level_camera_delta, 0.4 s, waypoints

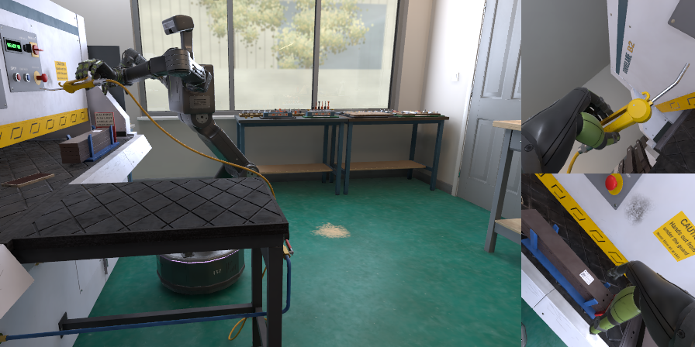R -795 52 1937, 1 100 0, -91 1 -41, 96, tips 15 -9 124, 23 102 126, 6 102 125, -10 40 66, -21 39 59. L -630 -7 1262, -11 50 -86, 29 85 45, 30, tips 14 -20 126, 20 -65 127, 4 -65 125, -12 -65 122, -27 -59 109. Base. Camera 359, 0 26 97, 100 0 0

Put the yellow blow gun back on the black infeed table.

R500500500500500500499t500500500i500500500m500500500r500501499l500500500 L516591465546476510485t501486498i501505498m500502499r501502499 B500500500
